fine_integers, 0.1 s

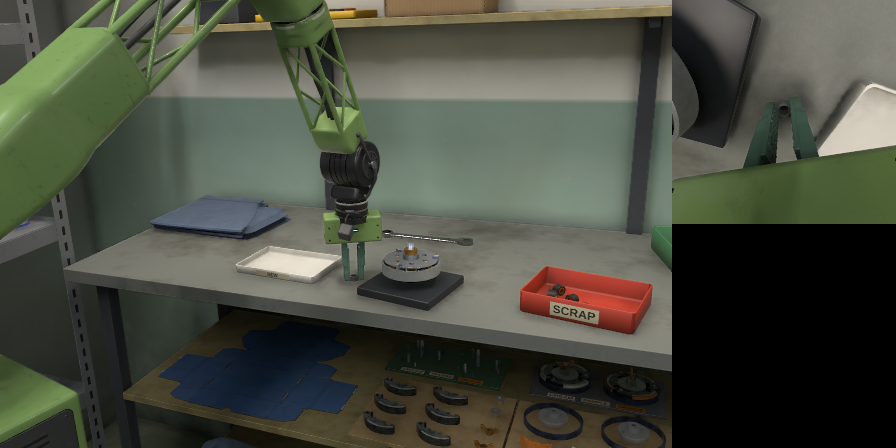R 880 20 -2, -1 0 -100, -66 75 0, 17. Base. Camera -145 -722 511, 76 58 -30, 60 -80 -4
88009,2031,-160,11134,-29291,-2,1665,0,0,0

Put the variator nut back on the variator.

88010,2032,440,11127,-29292,7,0,-6,1,0
